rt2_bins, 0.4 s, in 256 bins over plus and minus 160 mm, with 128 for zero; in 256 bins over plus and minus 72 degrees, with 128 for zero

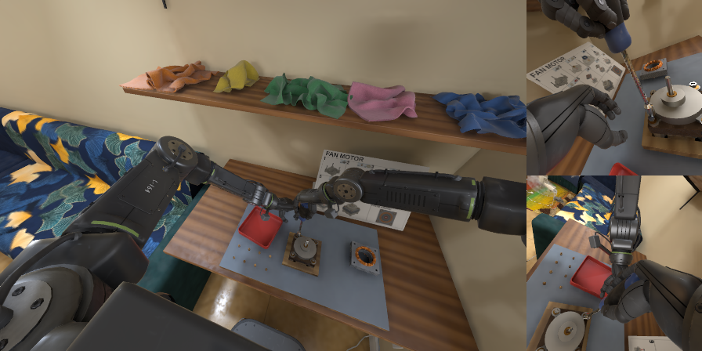R 472 8 249, -14 -2 -99, 35 93 -7, 19, tips 12 22 104, 19 51 105, 5 56 105, -8 36 46, -18 35 43. L 518 44 126, -7 -32 -94, -59 78 -22, 26, tips 12 -20 104, 20 -59 106, 5 -58 105, -8 -34 55, -18 -33 50. Base. Camera 131 26 752, 66 23 -71, 33 -94 0

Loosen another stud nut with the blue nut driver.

0 132 130 128 128 128 61 243 128 128 128 128 128 128 128 128 128 128 128 128 128 128 128 128 128 128 128 128 128 173 128 128 128 128 128 128 128 128 128 128 128 128 128 128 128 128 128 128
